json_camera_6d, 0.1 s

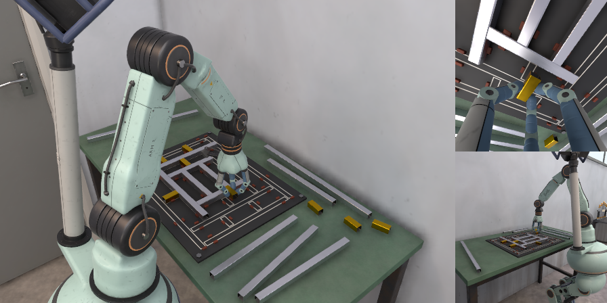R 18 118 1242, 4 82 56, 81 -36 46, 18, tips 0 -23 148, 12 8 147, -12 8 147. Base. Camera 844, -3 -83 -56
{"arm": {"position": [0.018, 0.118, 1.242], "rotation": [-0.581, -0.440, 0.685, 0.813, -0.355, 0.462], "gripper": 0.018, "thumb": [0.000, -0.023, 0.148], "index": [0.012, 0.008, 0.147], "middle": [-0.012, 0.008, 0.147]}, "base": [0.000, 0.000, 0.000]}

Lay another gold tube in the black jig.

{"arm": {"position": [0.009, 0.121, 1.248], "rotation": [-0.595, -0.433, 0.677, 0.803, -0.356, 0.479], "gripper": 0.003, "thumb": [0.000, -0.012, 0.143], "index": [0.009, 0.000, 0.144], "middle": [-0.009, 0.000, 0.144]}, "base": [0.000, 0.000, 0.000]}
